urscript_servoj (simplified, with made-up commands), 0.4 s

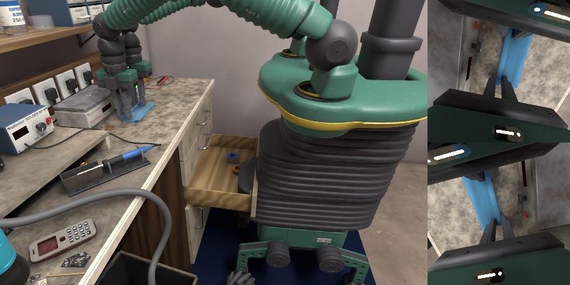R joints -6 65 33 51 -33 70 -54, 624 3 361, 2 0 -100, 100 -5 2, 17. L joints 0 57 17 62 -17 63 -76, 629 113 362, 1 0 -100, -100 5 -1, 15. Torso joints 508. Base. Camera 244 833 713, 12 -85 -52, -99 -12 -2
right: servoj([-0.1056, 1.1364, 0.5844, 0.8892, -0.5705, 1.2212, -0.9412])
right: rq_move(216)
left: servoj([0.0030, 0.9954, 0.3033, 1.0753, -0.2937, 1.0926, -1.3245])
left: rq_move(220)
set_torso([0.508])
set_base([0.000, 0.000, 0.0000])

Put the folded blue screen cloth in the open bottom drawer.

right: servoj([-0.1111, 1.1309, 0.5851, 0.8714, -0.5672, 1.2426, -0.9460])
right: rq_move(175)
left: servoj([0.0061, 0.9801, 0.3073, 1.0813, -0.2906, 1.0967, -1.3258])
left: rq_move(174)
set_base([0.000, 0.000, -0.0001])
